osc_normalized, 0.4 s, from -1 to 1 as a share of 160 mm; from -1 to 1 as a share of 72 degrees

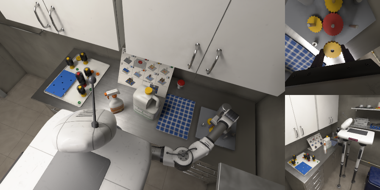R 585 -548 106, 1 0 -100, -50 -87 0, 53. Base. Camera 62 -207 1124, 51 16 -85, 35 -94 3

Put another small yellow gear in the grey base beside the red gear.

[0.002, 0.003, -0.214, 0.000, 0.000, 0.000, 0.20, 0.000, 0.000, 0.000]
